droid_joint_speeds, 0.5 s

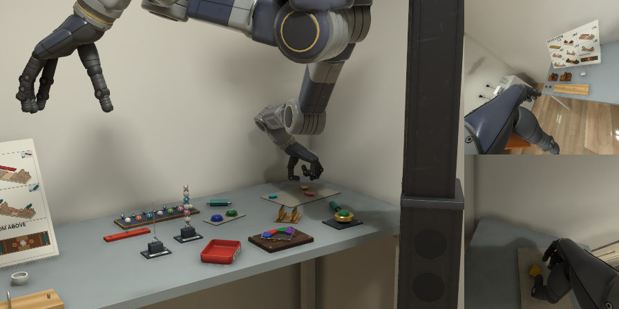R joints 52 38 9 38 -42 -87 110, 240 -644 29, 0 0 -100, -95 -30 0, 17, tips 17 24 107, 17 69 108, 7 44 74, -10 40 66, -21 39 59. L joints -14 104 75 108 -70 -101 -89, 423 395 440, 0 0 -100, -100 0 0, 96, tips 15 12 123, 21 -106 124, 4 -106 125, -13 -107 122, -28 -104 102. Torso joints 738. Base. Camera -77 1244 586, 27 -93 -24, -96 -27 -3

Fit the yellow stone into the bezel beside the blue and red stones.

[0.00, 0.00, 0.00, -0.01, 0.00, 0.01, 0.01, 0.82, 0.000, 0.000, 0.000, 0.000, 0.000, 0.000, 0.000, 0.000, 0.000, 0.000, 0.000, 0.000, 0.000, 0.000, 0.000, 0.00, 0.00, 0.00, 0.00, 0.00, 0.00, 0.00, 0.00, 0.000, 0.000, 0.000, 0.000, 0.000, 0.000, 0.000, 0.000, 0.000, 0.000, 0.000, 0.000, 0.000, 0.000, 0.000, 0.000, 0.000, 0.000, 0.000]
